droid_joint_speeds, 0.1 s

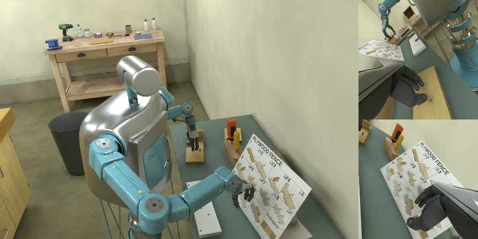R joints 79 32 -82 94 78 -50 -4, 513 -35 160, 2 5 -100, 44 90 5, 40, tips 15 19 124, 21 74 125, 4 75 125. L joints -42 13 58 124 82 -93 -80, 130 419 55, 0 1 -100, -65 76 1, 18, tips 15 -30 125, 24 -63 126, 6 -64 125. Torso joints 334. Base. Camera 714 -976 1055, -38 80 -47, 92 39 -8

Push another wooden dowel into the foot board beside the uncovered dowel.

[0.00, -0.01, 0.00, 0.00, 0.00, 0.00, 0.00, 0.58, 0.000, 0.000, 0.000, 0.000, 0.000, 0.000, 0.000, 0.000, 0.000, 0.02, -0.01, -0.06, -0.11, -0.05, 0.05, -0.11, 0.81, 0.000, 0.000, 0.000, 0.000, 0.000, 0.000, 0.000, 0.000, 0.000, -0.001, 0.000, 0.000, 0.00]
